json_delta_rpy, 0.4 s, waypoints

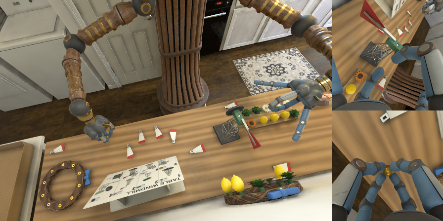R 616 -640 895, 17 0 -98, 30 -95 5, 19, tips 0 -20 178, 20 0 178, 0 19 178, -19 0 178. L 760 200 1112, 4 -76 -64, 5 -64 76, 30, tips 0 24 163, 146 0 158, 0 -25 163, -146 0 157. Base. Camera 989 -268 1754, -47 2 -88, 20 98 -9

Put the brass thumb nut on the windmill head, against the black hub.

{"right": {"position": {"x": 5.4, "y": 111.1, "z": 12.2}, "rotation": {"roll": -7.1, "pitch": -11.7, "yaw": 22.9}, "grip": 0.02, "thumb": {"thumb_x": 0.0, "thumb_y": 13.6, "thumb_z": -7.3}, "index": {"index_x": -19.7, "index_y": -0.1, "index_z": -11.1}, "middle": {"middle_x": -1.5, "middle_y": -20.2, "middle_z": -11.2}, "ring": {"ring_x": 20.7, "ring_y": -0.4, "ring_z": -12.2}}, "left": {"position": {"x": 0.0, "y": 0.1, "z": 0.0}, "rotation": {"roll": -0.1, "pitch": 0.0, "yaw": 0.0}, "thumb": {"thumb_x": 0.0, "thumb_y": 0.0, "thumb_z": -0.1}, "index": {"index_x": -0.3, "index_y": 0.0, "index_z": 0.8}, "middle": {"middle_x": 0.0, "middle_y": 0.2, "middle_z": -0.4}, "ring": {"ring_x": 0.0, "ring_y": 0.0, "ring_z": 0.2}}}
